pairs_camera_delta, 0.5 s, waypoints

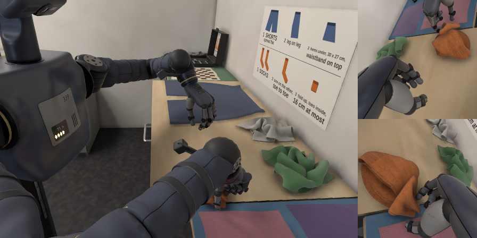R 115 205 615, -4 90 44, 54 -35 77, 27, tips 15 17 124, 15 76 125, 7 43 75, -10 41 66, -22 39 60. L 63 18 798, -4 90 44, -74 -32 59, 20, tips 15 -29 124, 21 -64 125, 4 -65 125, -13 -65 121, -27 -67 109. Base. Camera 624, 4 -89 -45

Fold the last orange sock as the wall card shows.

R: position x=+0 y=+7 z=+4 rotation rx=+0.0 ry=+0.1 rz=+0.0 grip=-6 thumb thumb_x=+0 thumb_y=+5 thumb_z=+0 index index_x=+0 index_y=-5 index_z=+0 middle middle_x=+0 middle_y=+0 middle_z=+0 ring ring_x=+0 ring_y=+0 ring_z=+0 little little_x=+0 little_y=+0 little_z=-1 | L: position x=+0 y=+0 z=+0 grip=+1 thumb thumb_x=+0 thumb_y=+0 thumb_z=+0 ring ring_x=+0 ring_y=+0 ring_z=+0 little little_x=+0 little_y=+0 little_z=+0 | base forward=+0 left=+0 turn_left=+0.0
